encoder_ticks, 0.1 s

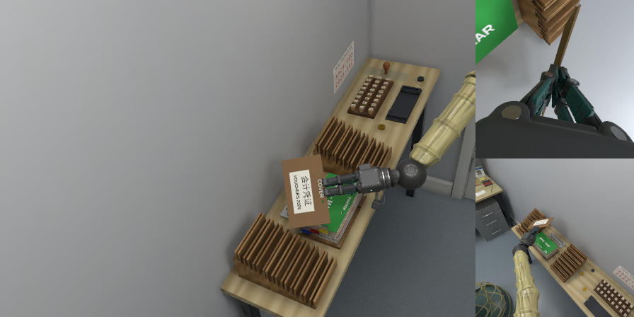R joints 127 48 49 129 -2 44 -2, 772 -80 214, 88 46 -13, -12 47 88, 2. Torso joints 457. Base. Camera 368 791 1317, 46 -55 -70, -85 -49 -17
3489,2591,2610,3511,2023,2544,2030,2,457,0,0,2048

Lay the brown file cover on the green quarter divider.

3384,2603,2660,3570,1981,2792,2144,0,457,0,0,2048
